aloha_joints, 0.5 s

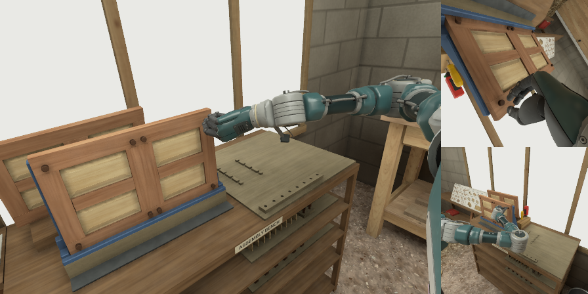R joints 58 76 -61 127 18 -38 -49, 590 -251 326, 94 -32 8, 31 81 -49, 7, tips 14 36 124, 25 58 126, 6 58 125, -10 41 63, -21 39 58. Torso joints 708. Base. Camera 174 297 567, 53 -73 -43, -83 -55 -8
[1.010, 1.331, -1.064, 2.225, 0.318, -0.671, -0.860, 0.07, 0.014, 0.036, 0.124, 0.025, 0.058, 0.126, 0.006, 0.058, 0.125, -0.010, 0.041, 0.063, -0.021, 0.039, 0.058, 0.708, 0.000, 0.000, 0.000]

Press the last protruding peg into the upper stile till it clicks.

[1.026, 1.346, -1.035, 2.393, 0.330, -0.827, -0.822, 0.62, 0.015, 0.010, 0.125, 0.023, 0.084, 0.126, 0.006, 0.084, 0.125, -0.010, 0.041, 0.065, -0.021, 0.039, 0.060, 0.708, 0.000, 0.000, 0.000]
